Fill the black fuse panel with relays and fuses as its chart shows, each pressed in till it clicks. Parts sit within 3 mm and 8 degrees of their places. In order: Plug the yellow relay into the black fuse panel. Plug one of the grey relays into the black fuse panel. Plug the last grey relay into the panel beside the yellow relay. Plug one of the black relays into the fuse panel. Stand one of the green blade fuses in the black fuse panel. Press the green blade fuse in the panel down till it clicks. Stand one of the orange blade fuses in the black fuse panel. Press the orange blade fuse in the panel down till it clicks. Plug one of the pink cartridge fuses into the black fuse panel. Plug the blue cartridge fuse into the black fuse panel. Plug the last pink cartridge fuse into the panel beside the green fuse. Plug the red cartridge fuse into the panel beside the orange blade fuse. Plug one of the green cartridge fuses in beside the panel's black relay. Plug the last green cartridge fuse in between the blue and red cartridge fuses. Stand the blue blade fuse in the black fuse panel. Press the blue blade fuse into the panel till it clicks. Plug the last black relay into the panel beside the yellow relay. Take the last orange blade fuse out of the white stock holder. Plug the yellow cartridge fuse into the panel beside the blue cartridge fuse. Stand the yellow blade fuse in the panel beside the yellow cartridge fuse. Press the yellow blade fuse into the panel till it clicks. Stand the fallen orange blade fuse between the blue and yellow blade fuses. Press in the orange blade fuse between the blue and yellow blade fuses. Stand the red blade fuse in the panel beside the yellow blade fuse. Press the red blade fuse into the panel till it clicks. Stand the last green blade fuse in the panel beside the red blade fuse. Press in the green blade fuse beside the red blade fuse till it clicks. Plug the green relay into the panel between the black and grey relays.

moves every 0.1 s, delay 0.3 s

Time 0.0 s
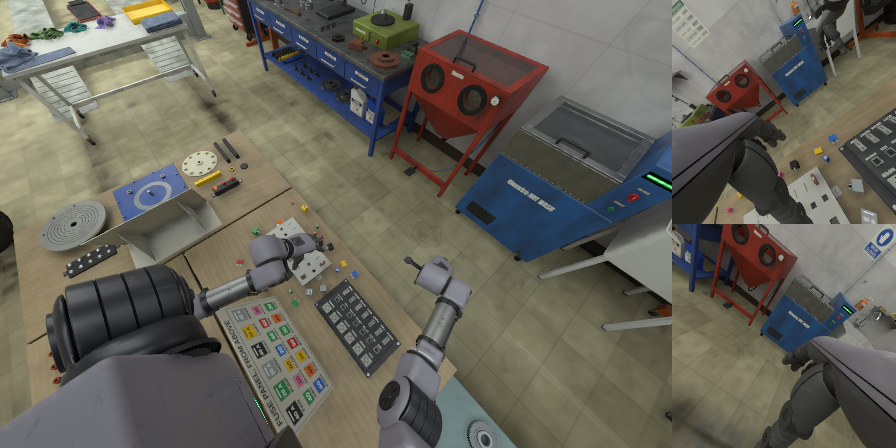C561 R586704313500600500578500563096t515488623i526605624m505606625r484606622l460602603e534634224 L476689322500600500422500437096t515512623i526395624m505394625r484394622l460398603e391638260

hold
R501500499
R506501494500502500500
R514502486500505499500
R523503475500508499500
R531504465501510498500
R538504454501512497500
R544502444500514495500
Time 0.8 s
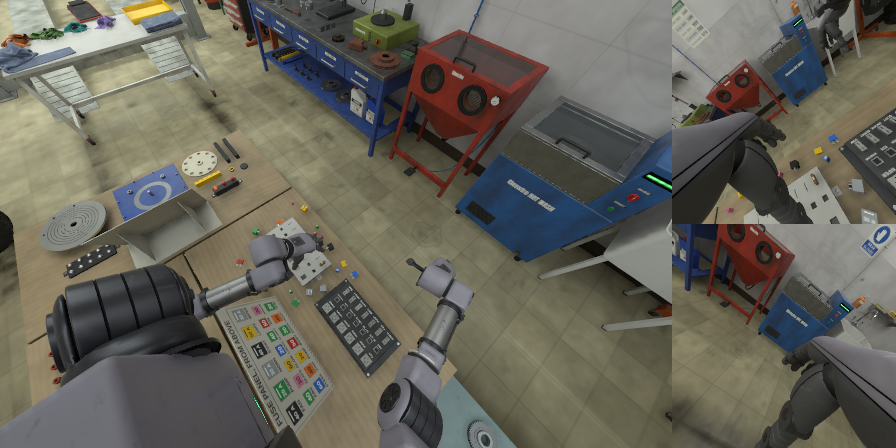C561 R589704310501600500580500560096t515488623i526605624m505606625r484606622l460602603e535635223 L476689322500600500422500437096t515512623i526395624m505394625r484394622l460398603e391638260

R549498434500515493500
R550492426500514491500
R551485417499513488500
R548476413497511485500
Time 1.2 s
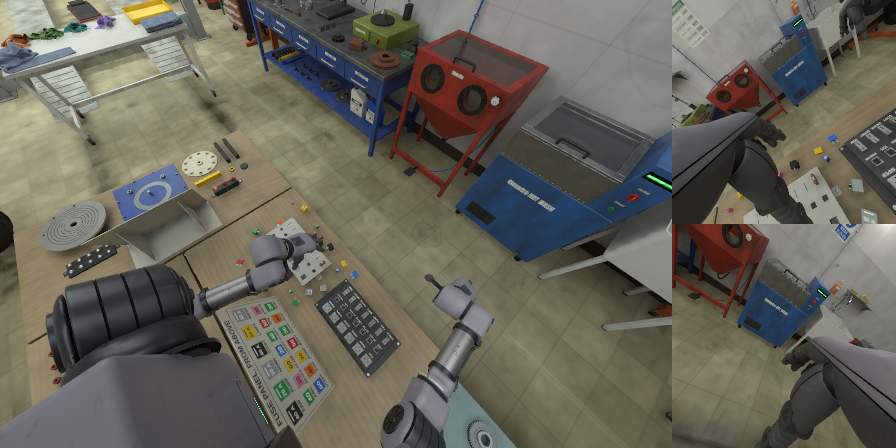C561 R604705291505600501589495545096t515488623i526605624m505606625r484606622l460602603e536642211 L476689322500600500422500437096t515512623i526395624m505394625r484394622l460398603e391638260

R543466414496509483500
R536456418495505481500
R529446422494502479500
R519439432493498478500
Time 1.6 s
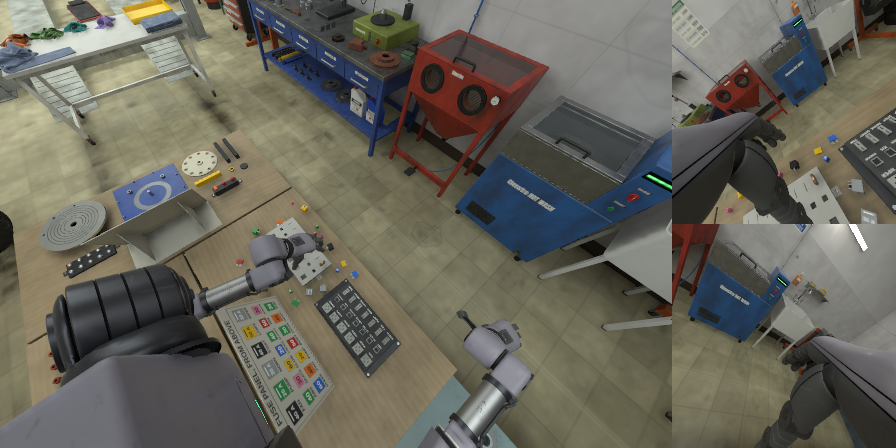C561 R626699257521598497594480528096t515488623i526605624m505606625r484606622l460602603e539649189 L476689322500600500422500437096t515512623i526395624m505394625r484394622l460398603e391638260

R509434445491494477500
R501432459488490477500
R494432472485486477500
R490436484482484477500
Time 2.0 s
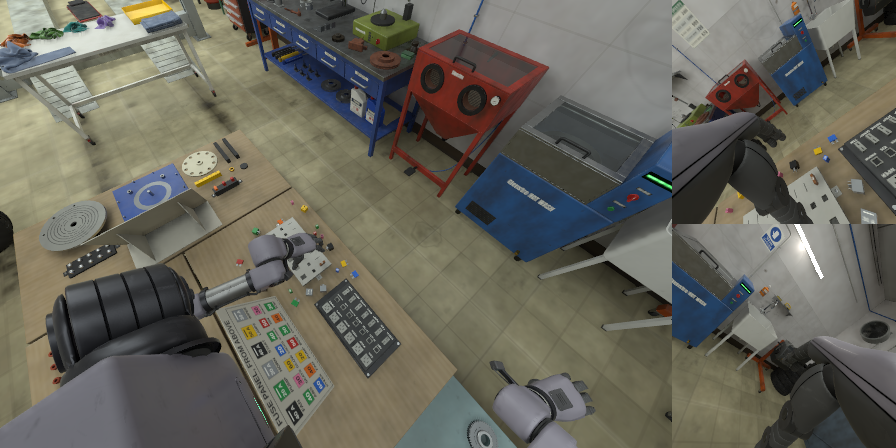C561 R639677225548587490586456527096t515488623i526605624m505606625r484606622l460602603e542649159 L476689322500600500422500437096t515512623i526395624m505394625r484394622l460398603e391638260

R486443494481483478500
R483452501482483480500
R482460504483485482500
R483467506485487484500
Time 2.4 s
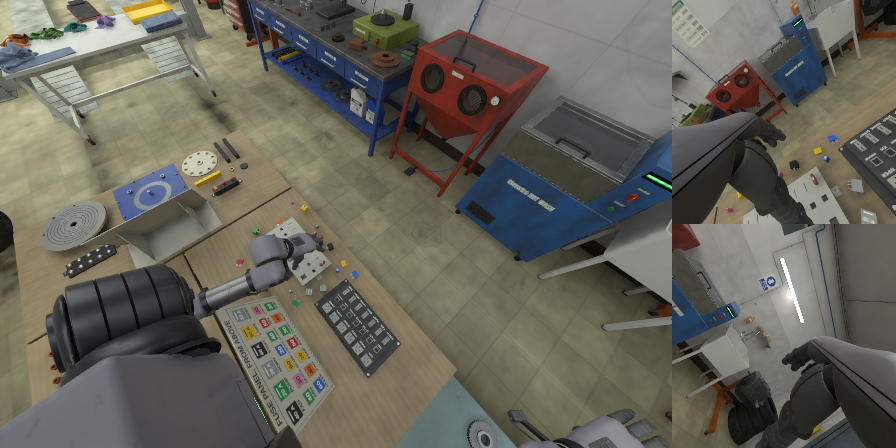C561 R638648212576564486560440552096t515488623i526605624m505606625r484606622l460602603e546639134 L476689322500600500422500437096t515512623i526395624m505394625r484394622l460398603e391638260

R485476507489489488500
R488482506491492491500
R493490503495495495500
R497496502498498498500
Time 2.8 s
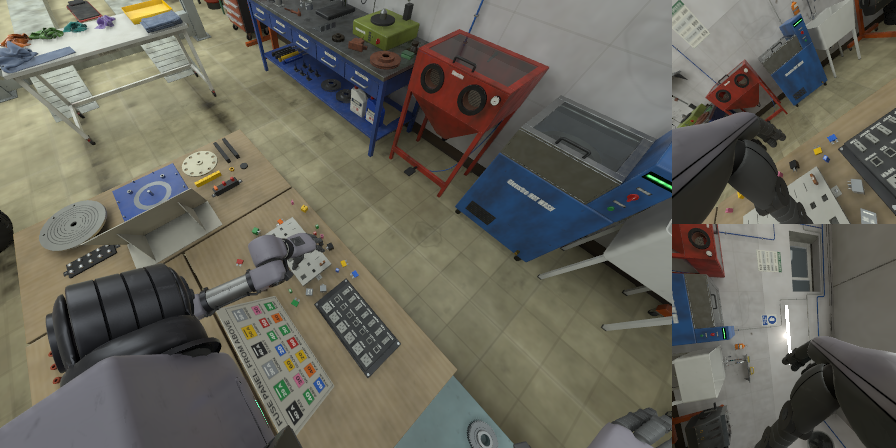C561 R631630214592539492531444577096t515488623i526605624m505606625r484606622l460602603e550628121 L476689322500600500422500437096t515512623i526395624m505394625r484394622l460398603e391638260

hold
hold
hold
L500495500
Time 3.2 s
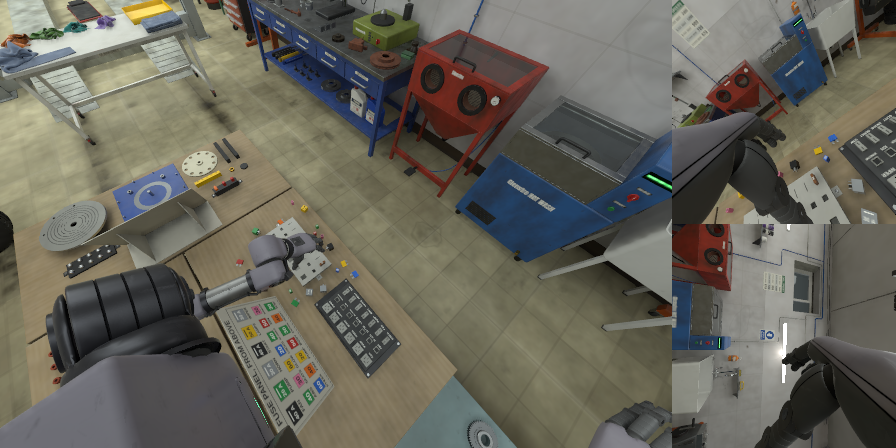C561 R628624215595530497519449584096t515488623i526605624m505606625r484606622l460602603e552623117 L477689322500600500422500437096t515512623i526395624m505394625r484394622l460398603e391638260

L500490500
L500488500
L500489499
hold
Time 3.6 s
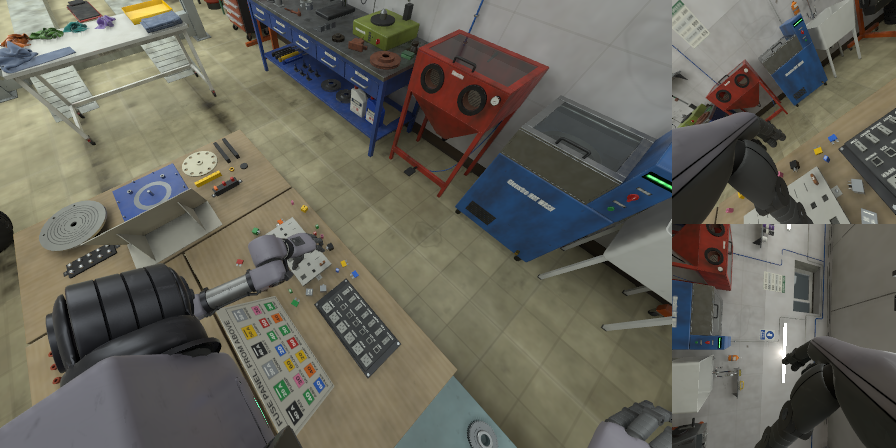C561 R628624216595530497519449584096t515488623i526605624m505606625r484606622l460602603e552623118 L476689322500600500422500437096t515512623i526395624m505394625r484394622l460398603e391638260

L500497500
hold
hold
L500501500
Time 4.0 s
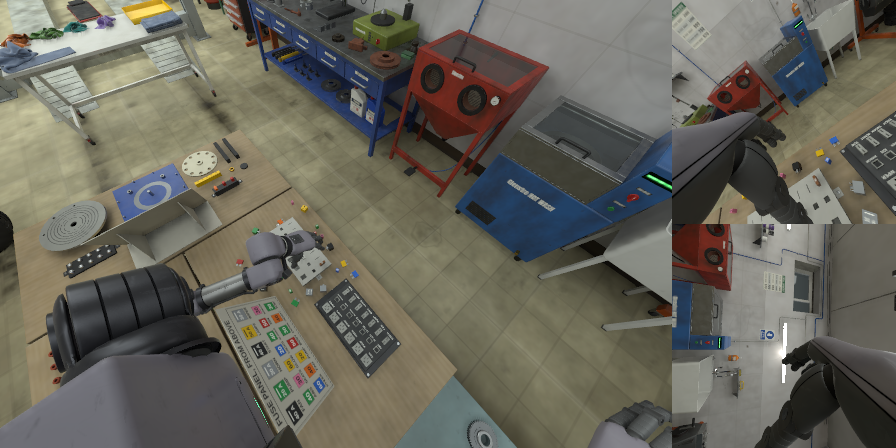C561 R628624216595530497519448584096t515488623i526605624m505606625r484606622l460602603e552623118 L476684322500600500422500437096t515512623i526395624m505394625r484394622l460398603e389637262

R500504500e500504500 L500505500e500505500
R500511500e500511500 L500511500e500511500
R500519500e500518500 L500518500e500518500
R500524500e497523500 L500524500e502523498
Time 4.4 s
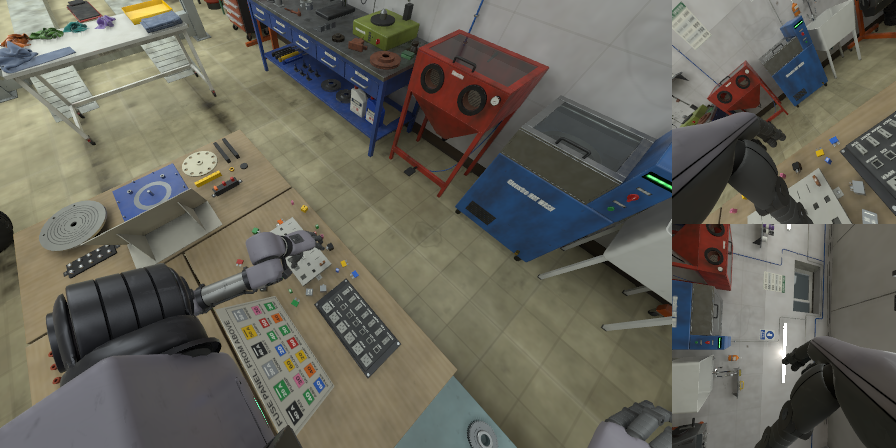C561 R628624216595530497519448584096t515488623i526605624m505606625r484606622l460602603e552623118 L476684322500600500422500437096t515512623i526395624m505394625r484394622l460398603e389636263

R500527500e496526501 L500527500e503524497
R500524500e497524501 L500524500e502522498
R500521500e499521500 L500521500e500521500
R500521500e500521499 L500521500e500522500
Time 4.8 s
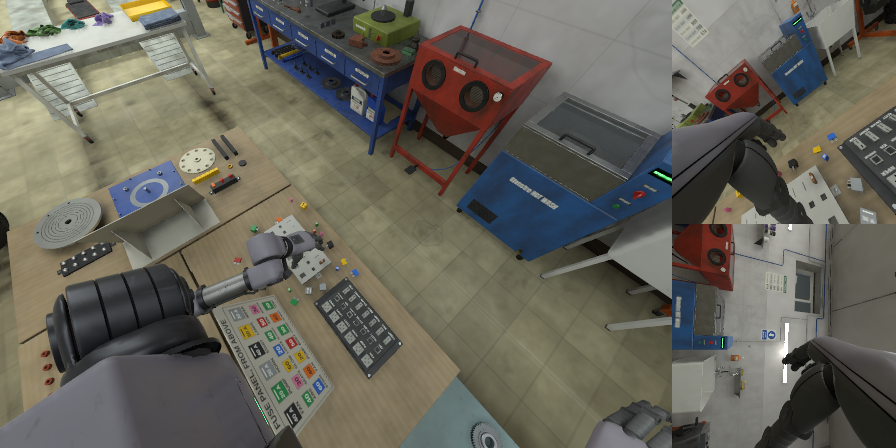C561 R623625215595530497519449584096t515488623i526605624m505606625r484606622l460602603e547622117 L471685321500600500422500437096t515512623i526395624m505394625r484394622l460398603e384636261

R499521500e501520499 L500521500e500521501
R500521500e501520499 L500521500e500521501
R500520500e501520499 L500520500e499521501
R500516500e504518499 L500516500e498520503
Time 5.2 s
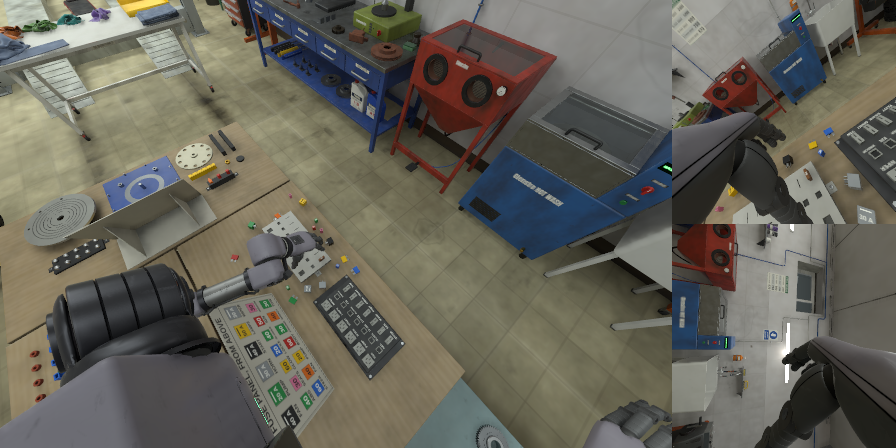C561 R627627209595530497519448584096t515488623i526605624m505606625r484606622l460602603e549624112 L475687315500600500422500437096t515512623i526395624m505394625r484394622l460398603e389637255

R500509500e505510498 L500509500e497513504
hold
hold
hold
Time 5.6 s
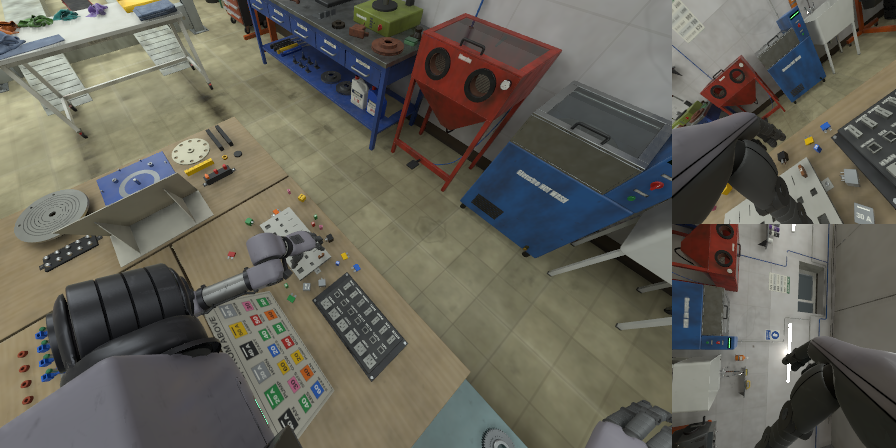C561 R625622217595530498518448584096t515488623i526605624m505606625r484606622l460602603e550620119 L473682322500600500423500437096t515512623i526395624m505394625r484394622l460398603e386633262

hold
L500500500
hold
Lr501511501l500502501
Lr504542494l505524507
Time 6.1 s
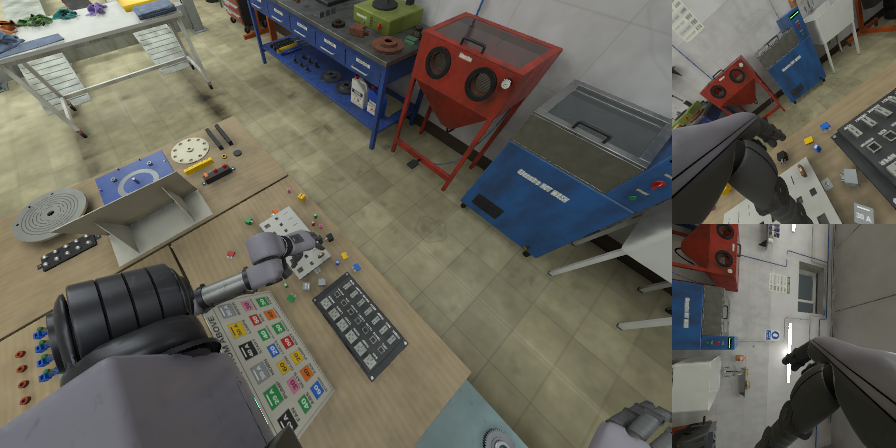C562 R625626215595530497519448584096t515488623i526605624m505606625r484606622l460602603e550624117 L474686321500600500422500437096t515512623i526395624m505394625r484394622l460398603e387638263

Lr505562467l511553495
Lr503549448l512559467
Lr501520459l507536454
Lr500503481l501509467
Lr500501493l499498486
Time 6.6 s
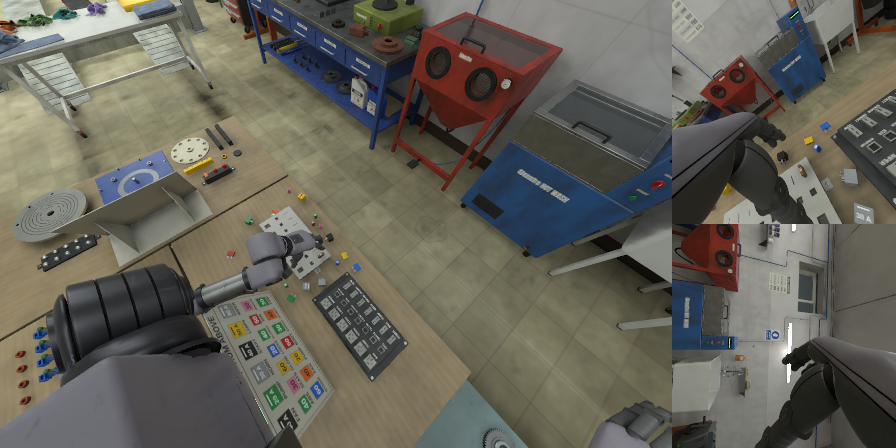C562 R625626215595530497519448584096t515488623i526605624m505606625r484606622l460602603e549624117 L474686321500600500422500437096t515512623i526395624m505394625r488440612l467427609e387638263

Lr500500495l500499494
B504499503
B513497510
B526494519
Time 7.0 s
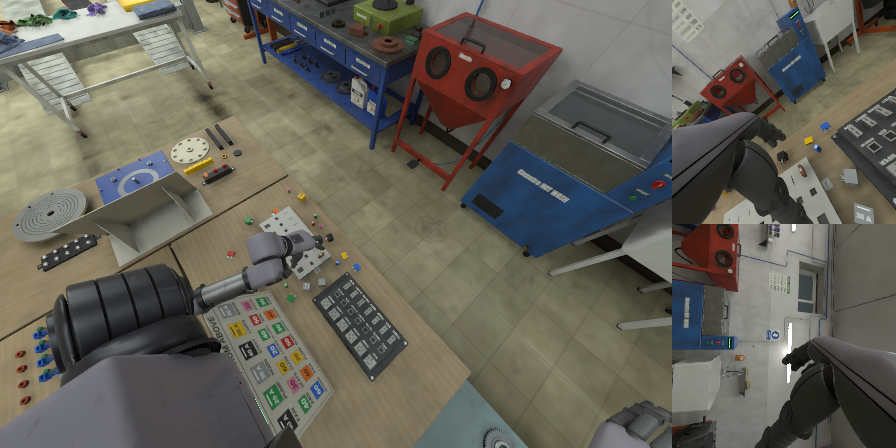C562 R625626215595530497519448584096t515488623i526605624m505606625r484606622l460602603e549624117 L474686321500600500422500437096t515512623i526395624m505394625r489461570l473462563e387638263

B539491529
B549489537
B558488543
B562488546
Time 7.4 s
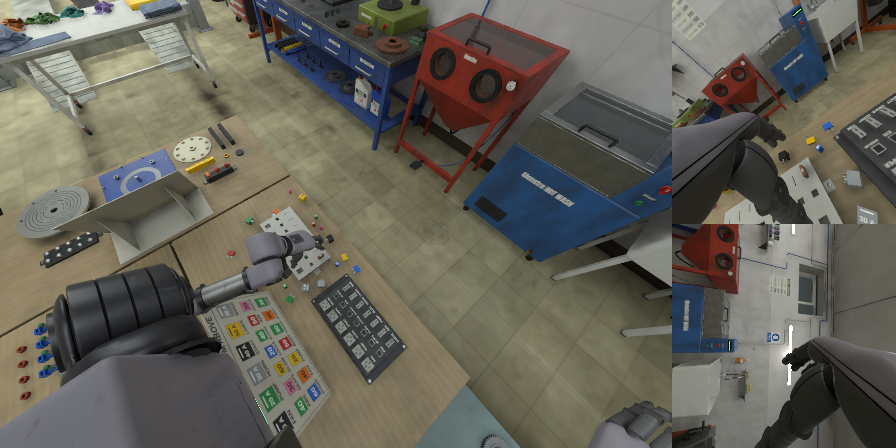C561 R628623218595530499518449584096t515488623i526605624m505606625r484606622l460602603e554621119 L475683321500600500423500436096t515512623i526395624m505394625r489460567l473462560e389635261

B564487548
B562487546
B558488543
B550490538
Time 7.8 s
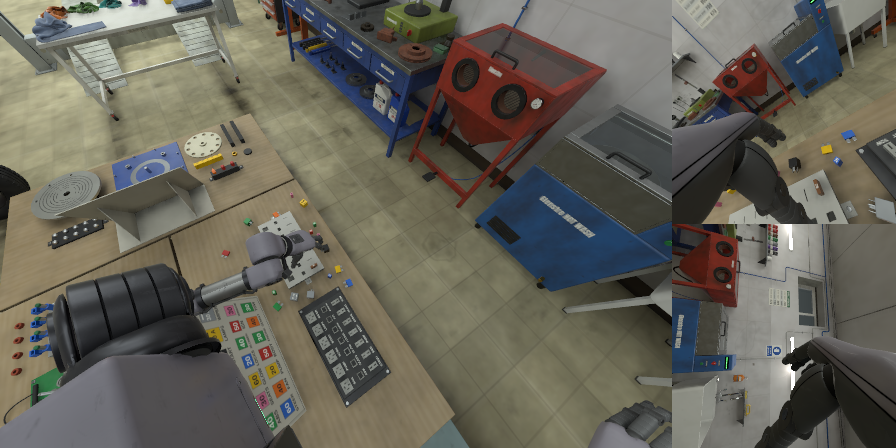C561 R630624219595530499517449584096t515488623i526605624m505606625r484606622l460602603e556623120 L476684322500600500423500436096t515512623i526395624m505394625r489460567l473462560e390636262

B541492532
B529494523
B515496511
hold
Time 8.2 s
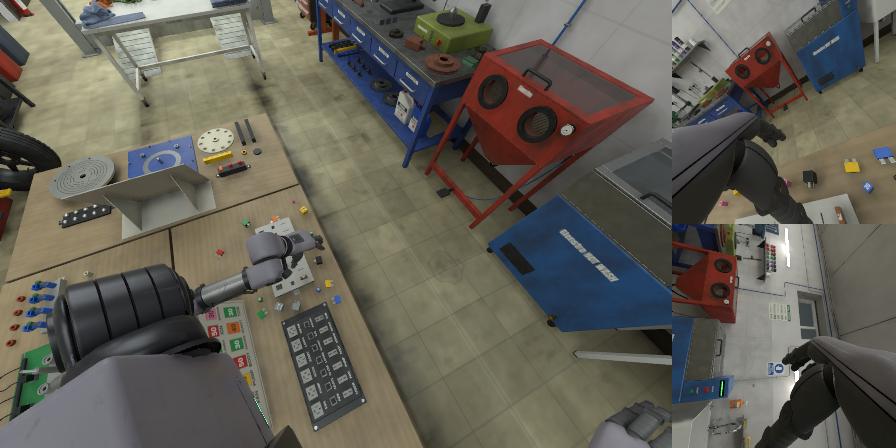C560 R628622216595530497518448584096t515488623i526605624m505606625r484606622l460602603e556621120 L476682321500600500423500437096t515512623i526395624m505394625r489460567l473462560e390634262

hold
R499500500
hold
hold
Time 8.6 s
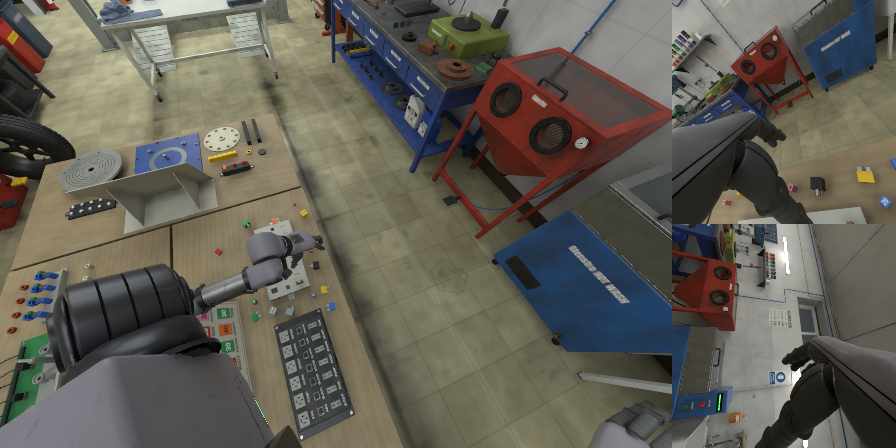C561 R628624211595530497519449584096t515488623i526605624m505606625r484606622l460602603e552623112 L476684316500600500422500437096t515512623i526395624m505394625r489460567l473462560e388637256

hold
L499505510500501501500t500498501i500501501m500502500
L499511522t500495501i500505501m500505500
L498515535500502501500t500492501i499508501m500508500
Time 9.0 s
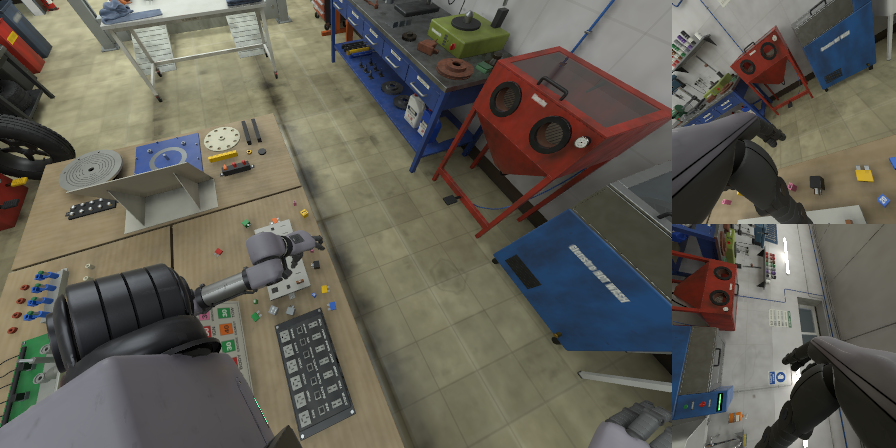C561 R629624216595530496520449583096t515488623i526605624m505606625r484606622l460602603e552623119 L479684324500600500422500438096t515512623i526395624m505394625r489460567l473462560e390636266

L496518542500503502500t500491501i499508500m500510500
L494519546500503502500t500490500i500505498m500511500
L493519549499503501500t500490500i500503498m500511500
L492518548t500489500i500504499m500510500
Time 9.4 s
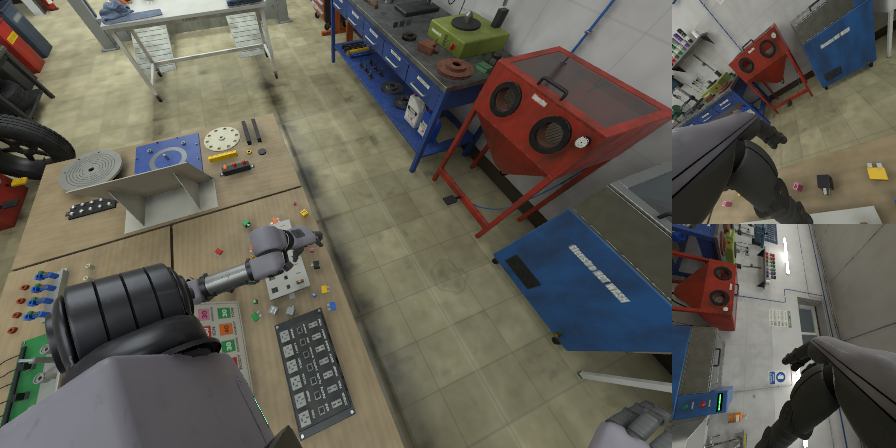C561 R629624216595530496520448583096t515488623i526605624m505606625r484606622l460602603e552623119 L478687330499600500421499439095t515508624i525400626m505397625r489460567l473462560e390635275

L491518548500501500500t500489500i499507500m500510500
L490518547500501500500t500489500i499510500m500511500
L488517548501501499500t500490500i499510500m500505500
L487516548501501499500t500497500i499510500m500505500
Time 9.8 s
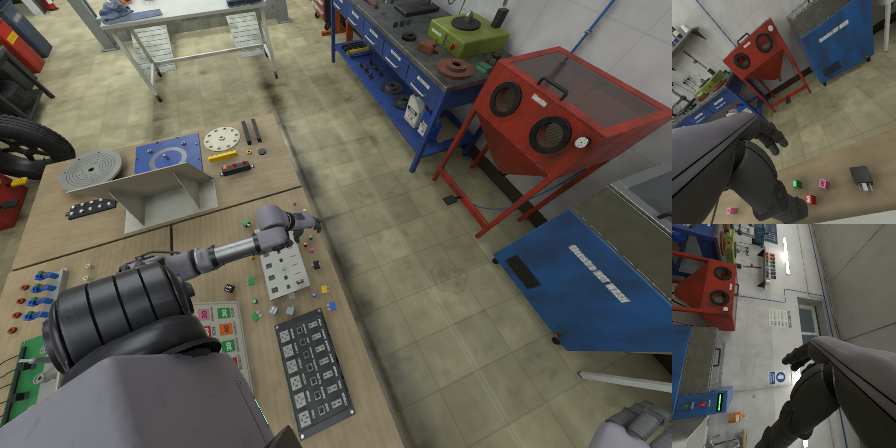C561 R629624216595530496520448583096t515488623i526605624m505606625r484606622l460602603e552623119 L476696352497600498418496443068t515494624i525409625m505413625r489460567l473462560e393631292

L487515547501501499500t500498500i500505500m500504500
L488514545501500499500t500501500i500501500m500501500
L487513544502499499500t500491499i500504500m500504499r500500498l500500499
L489511534502499499500t500499500i500502500m500501500r500500499l500500499
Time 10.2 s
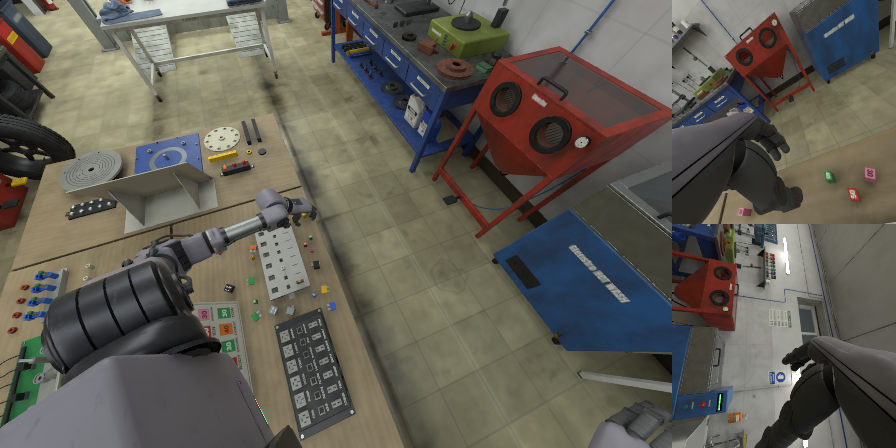C561 R629624216595530496520449583096t515488623i526605624m505606625r484606622l460602603e552623119 L471704372498600498417497444046t515482625i523422625m505422625r489460567l473462560e400631302

L492508524t500497500i500503500m500503500
L496504512501500500500t500503500i500499500m500499500r500500501l500500501
L499501504i500499500m500499500
Li500499500
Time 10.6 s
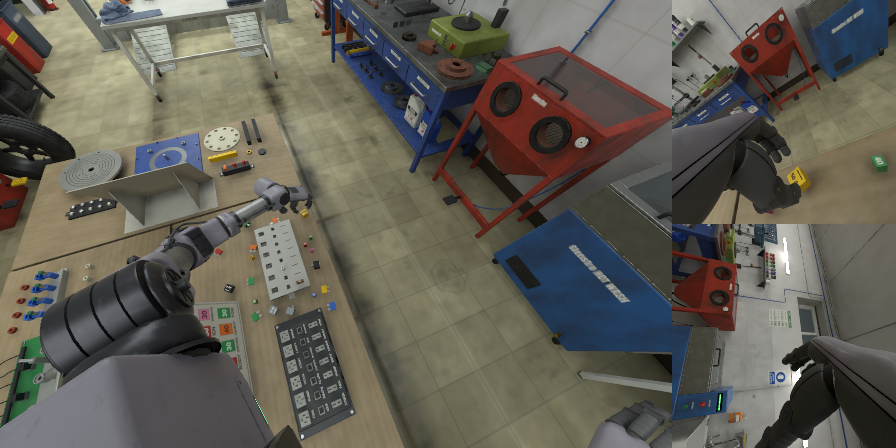C561 R629624216595530496520448583096t515488623i526605624m505606625r484606622l460602603e552623119 L466709390500600499417500444037t515478624i523426625m505426625r489460565l473462559e411632310

L500500500500500500500
hold
L500500500
hold
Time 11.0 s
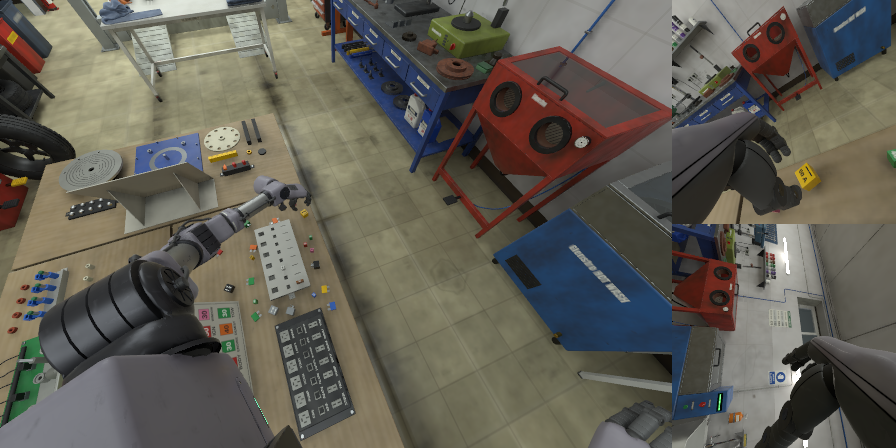C561 R629624216595530496520449583096t515488623i526605624m505606625r484606622l460602603e552623119 L465710393500600500417500444041t515481624i523425625m505426625r489460566l473462560e414632312

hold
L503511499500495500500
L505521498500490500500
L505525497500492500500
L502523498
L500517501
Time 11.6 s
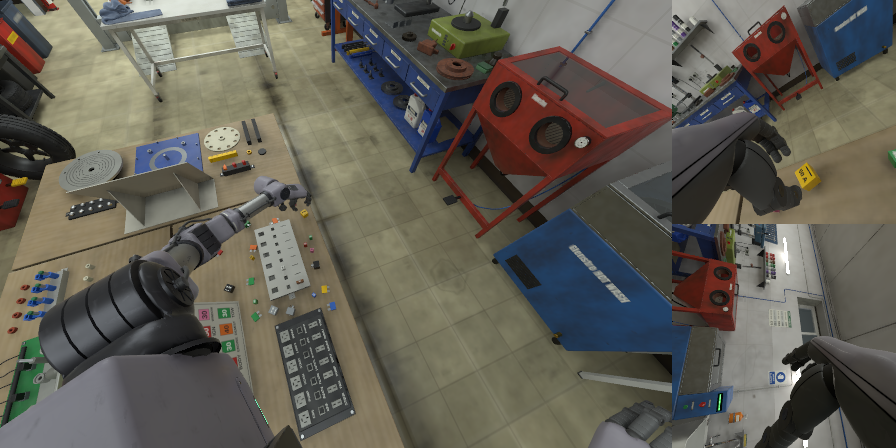C561 R629624217595530496520448583096t515488623i526605624m505606625r484606622l460602603e552623119 L466712393500600500419500442041t515481624i523425625m505426625r489460566l473462560e415633311

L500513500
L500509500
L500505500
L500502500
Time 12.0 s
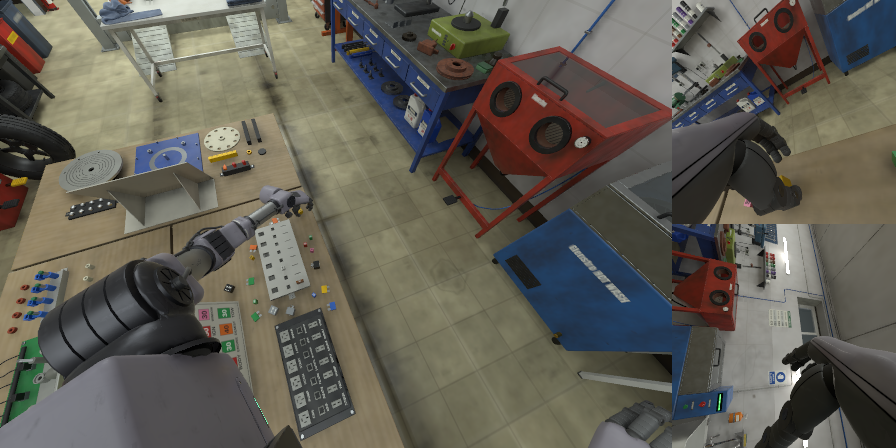C561 R629624216595530496520448583096t515488623i526605624m505606625r484606622l460602603e552623119 L467721392500600500423500436041t515481624i523425625m505426625r489460566l473462560e422637310

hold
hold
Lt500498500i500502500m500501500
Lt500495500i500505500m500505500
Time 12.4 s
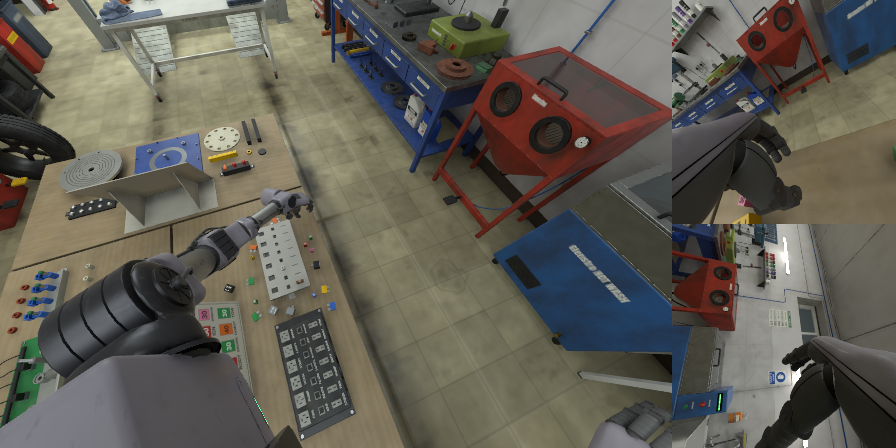C561 R629624216595530496520448583096t515488623i526605624m505606625r484606622l460602603e552623119 L467723392500600500423500436041t515481624i523425625m505426625r489460566l473462560e424637310

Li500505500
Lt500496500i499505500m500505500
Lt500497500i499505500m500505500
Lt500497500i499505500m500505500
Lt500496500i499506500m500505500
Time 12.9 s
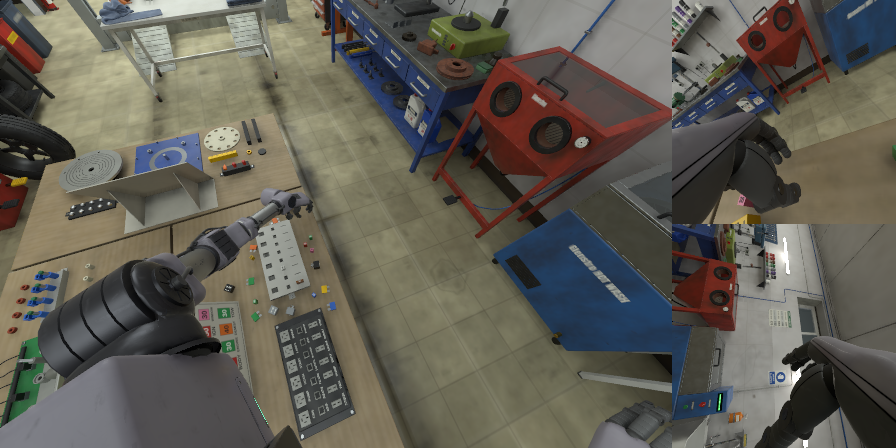C561 R629624216595530496520448583096t515488623i526605624m505606625r484606622l460602603e552623119 L467723392500600500423500436034t515478624i523429625m505429625r489460566l473462560e424637310

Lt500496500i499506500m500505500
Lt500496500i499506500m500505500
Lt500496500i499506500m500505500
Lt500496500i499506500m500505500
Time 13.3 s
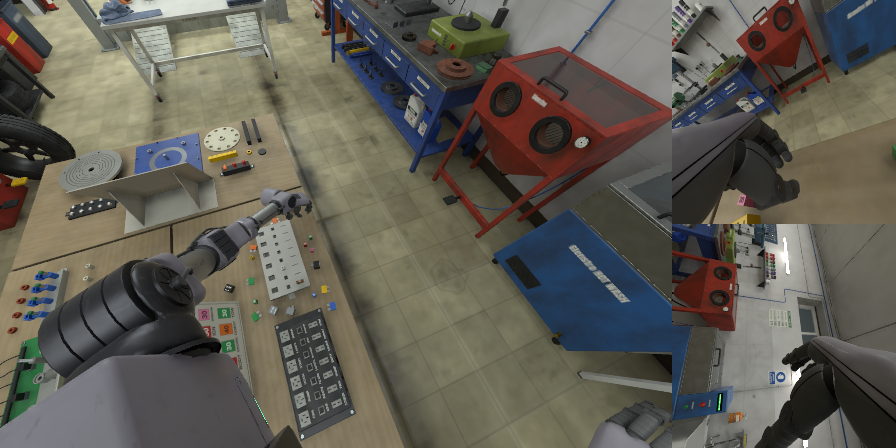C561 R629624216595530496520449583096t515488623i526605624m505606625r484606622l460602603e552623119 L467723392500600500423500436023t515473624i522436626m505436625r489460566l473462560e424638310

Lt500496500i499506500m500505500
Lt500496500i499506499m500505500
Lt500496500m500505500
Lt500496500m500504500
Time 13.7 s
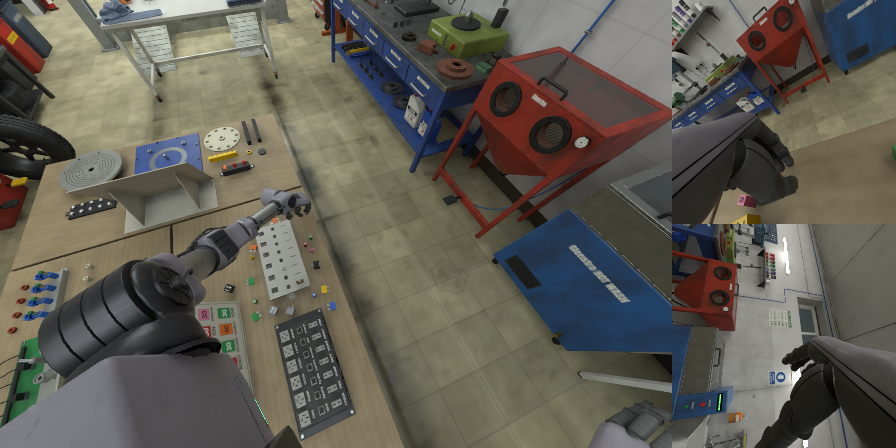C561 R629624216595530496520448583096t515488623i526605624m505606625r484606622l460602603e552623119 L467723392500600500423500436012t515469624i521442626m505441625r489460566l473462560e424637310

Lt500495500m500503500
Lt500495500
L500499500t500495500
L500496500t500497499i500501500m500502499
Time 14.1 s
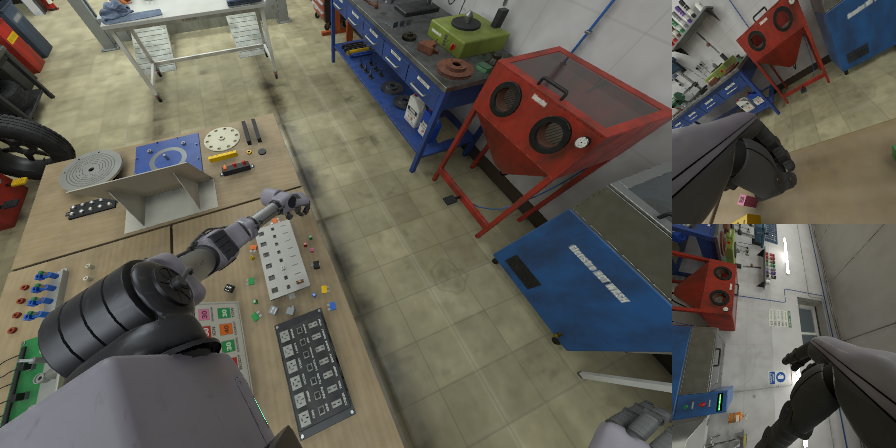C561 R629624216595530496520448583096t515488623i526605624m505606625r484606622l460602603e552623119 L467723392500600500423500436000t515464624i521449625m505448625r489460566l473462560e424637310

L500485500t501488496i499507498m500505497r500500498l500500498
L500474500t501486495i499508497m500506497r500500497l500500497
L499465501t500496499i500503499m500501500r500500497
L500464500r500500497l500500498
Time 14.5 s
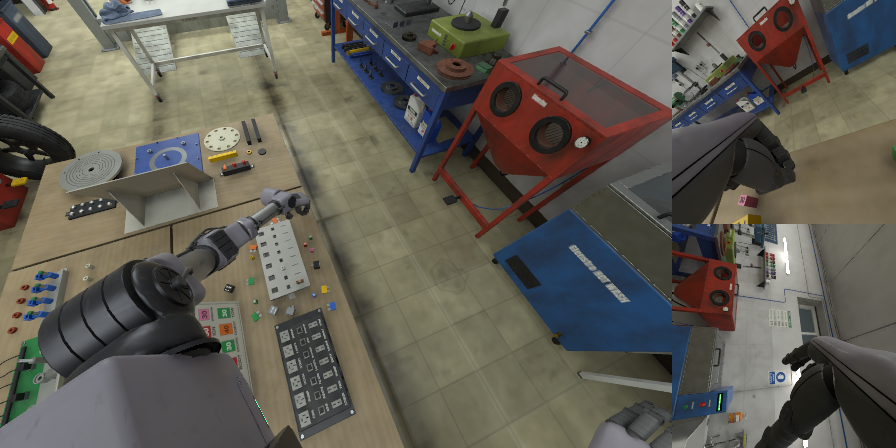C561 R629624216595530496520448583096t515488623i526605624m505606625r484606622l460602603e552623119 L467723392500600500423500436000t515460625i521448625m505450625r489460566l473462560e424637310

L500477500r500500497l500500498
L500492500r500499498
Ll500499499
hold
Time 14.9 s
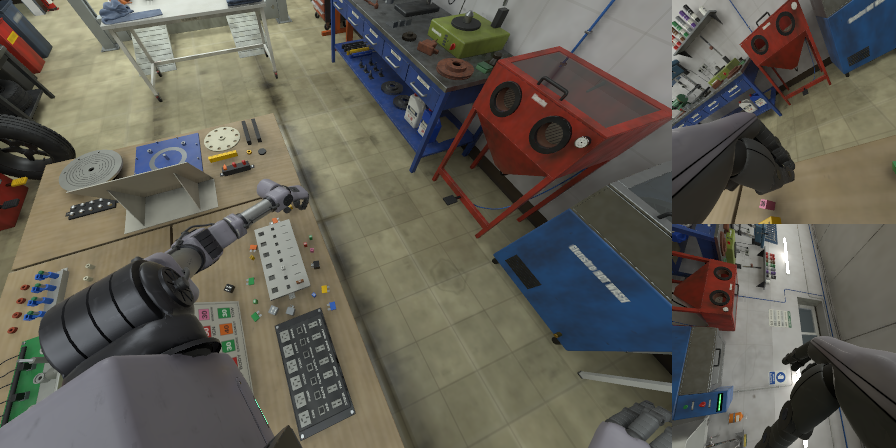C561 R629624216595530496520448583096t515488623i526605624m505606625r484606622l460602603e552623119 L467710392500600500423500436000t515459624i521449626m505451625r489460563l473462557e413634310

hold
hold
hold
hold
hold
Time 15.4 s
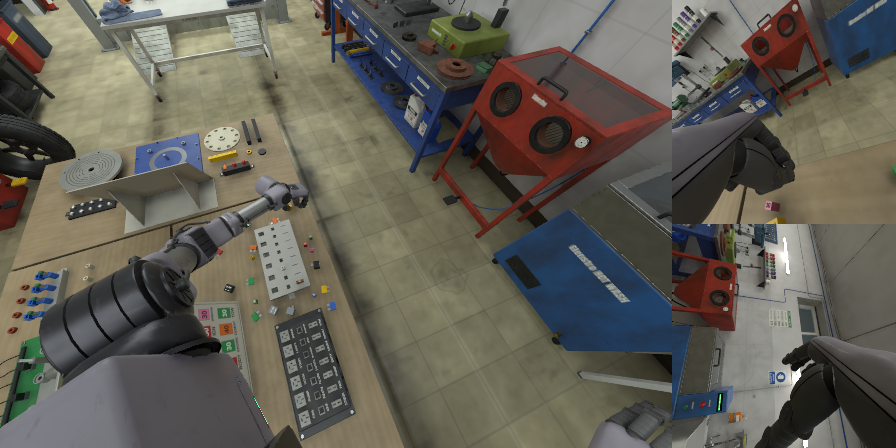C561 R629624216595530496520448583096t515488623i526605624m505606625r484606622l460602603e552623119 L467708392500600500423500436000t515459624i521449626m505451625r489459561l473461555e412633310

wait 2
Lt500497498
hold
L500498500t501496499
L500490500500499500500t500501500i500497500m500495500r500500501l500500501
L499481501500498500500t500512501i501486501m500484501r500501503l500501503
L496481503499493500500t500520500i502479500m500477501r500501505l500501504
L494487505498487501500t500518500i502481500m500481500
L493495505498483501500t500511500
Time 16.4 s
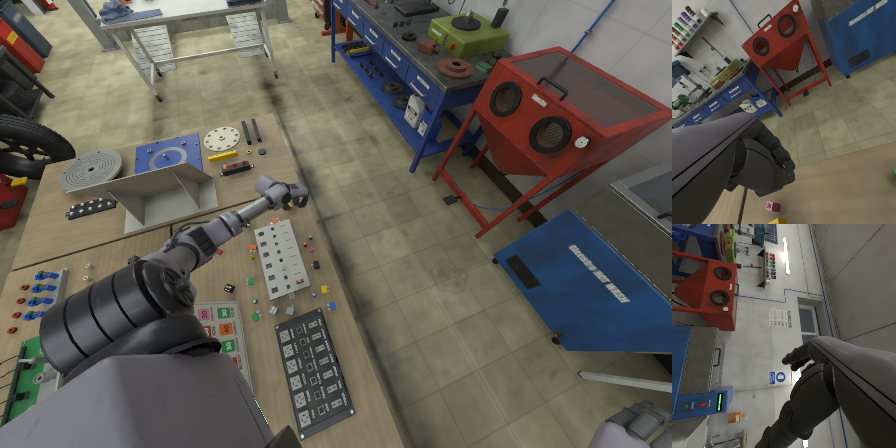C561 R629624216595530496520449583096t515488623i526605624m505606625r484606622l460602603e552623119 L467706392500600500423500436000t515460624i521448625m505450625r489459561l473461555e411632310

L492500505499482500500
L491503505499482500500
L491504505499482501500
L492504505499482501500
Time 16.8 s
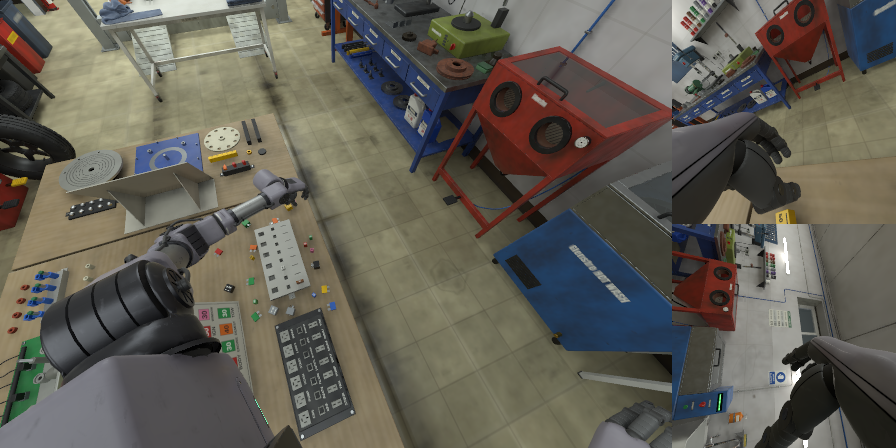C561 R629624216595530496520448583096t515488623i526605624m505606625r484606622l460602603e552623119 L465700394499600498435498424037t515479624i523427626m505427625r489460566l473462559e407630310

L492504505499482501500
L491505505500482501500
L491505505500481501500
L491506504500482500500
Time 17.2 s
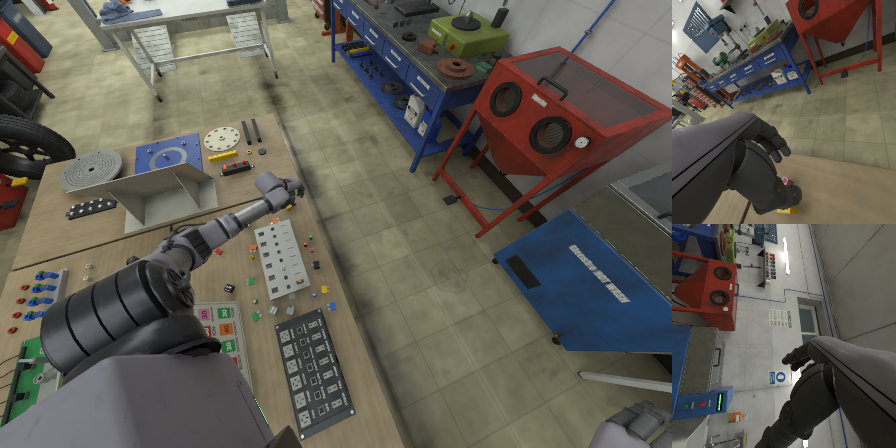C561 R629624216595530496520448583096t515488623i526605624m505606625r484606622l460602603e552623119 L461702396500600496457496410040t515481625i523426626m505426625r489460566l473462559e409633308

L491505504500482500500
L491505503500482501500
L492506503500482501500
L492506503501482501500
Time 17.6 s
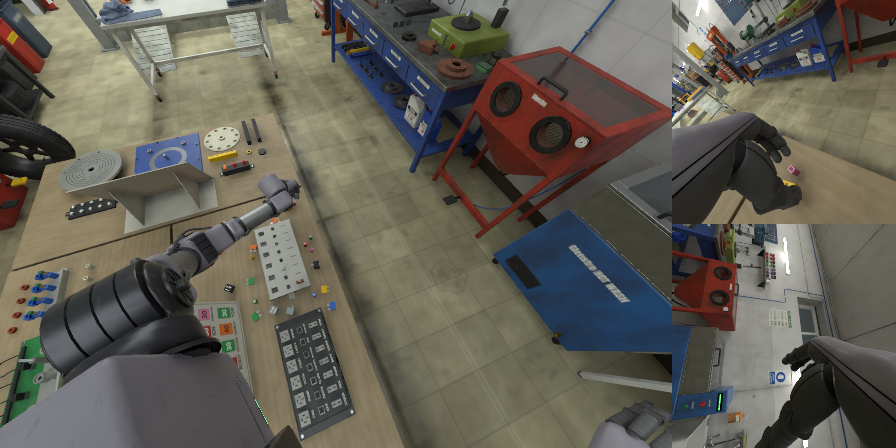C561 R629624216595530496520449583096t515488623i526605624m505606625r484606622l460602603e552623119 L457704398500600496482496402040t515481625i523426626m505426625r489460566l473462559e413635307

L491505503501482501500
L491505503501482501500
L492505503501482501500
L492506502501482501500
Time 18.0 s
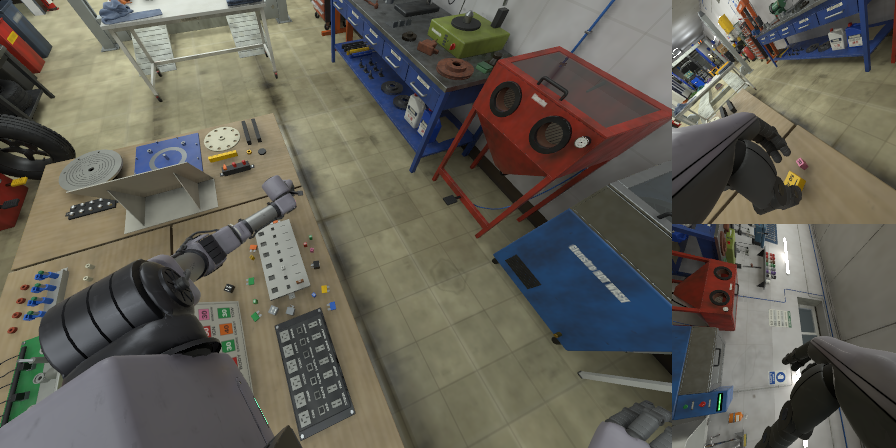C561 R629624216595530496520448583096t515488623i526605624m505606625r484606622l460602603e552623119 L454706400501600496509496400040t515481625i523426626m505426625r489460566l473462559e417638307

L491505502502482501500
L491504502502482501500
L492504501501483501500
L494504501501486501500
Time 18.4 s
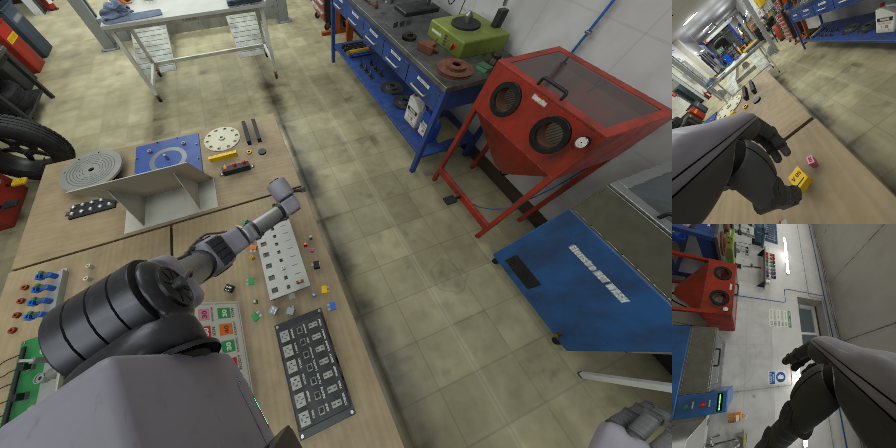C561 R629624216595530496520449583096t515488623i526605624m505606625r484606622l460602603e552623119 L450708401501600497535497406040t515481625i523426626m505426625r489460566l473462559e423639307

L496503501501491501500
L498501500501495500500
L499500500500498500500
hold
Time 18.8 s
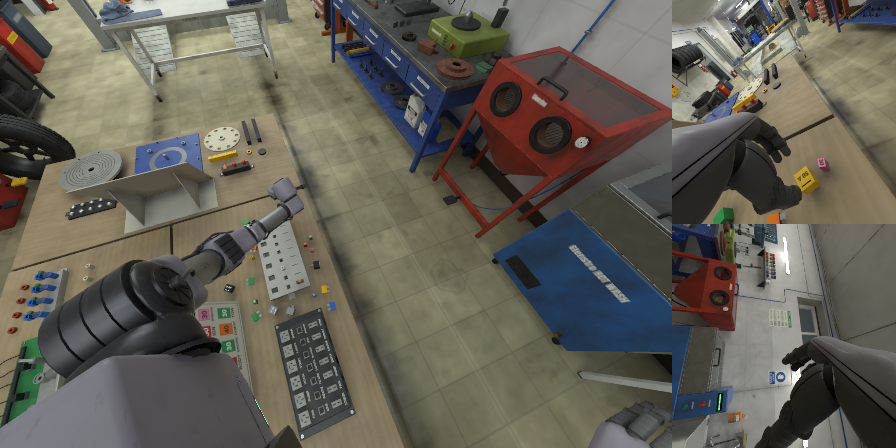C561 R629624216595530496520448583096t515488623i526605624m505606625r484606622l460602603e552623119 L447710402500600500556499417040t515481625i523426626m505426625r489460566l473462559e428640308

hold
hold
hold
hold
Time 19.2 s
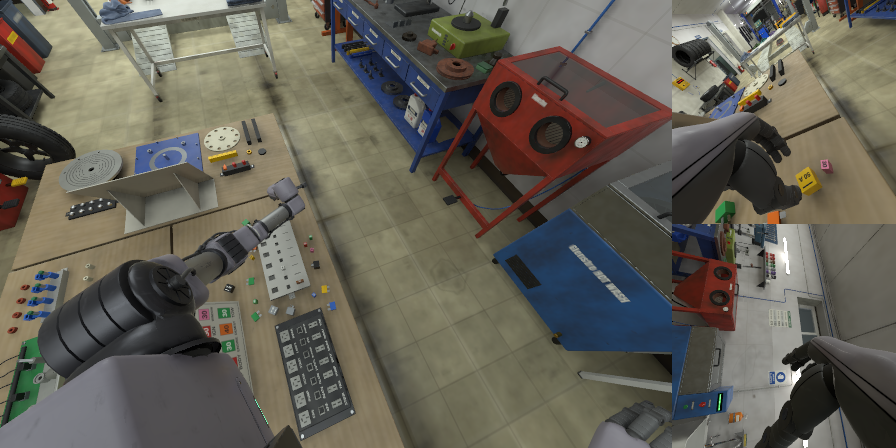C561 R629624216595530496520448583096t515488623i526605624m505606625r484606622l460602603e552623119 L446710402500600500560500420040t515481625i523426626m505426625r489460566l473462559e430640308

L503511500
L505521500
L505524499
L502522500
L499518500
L500513500
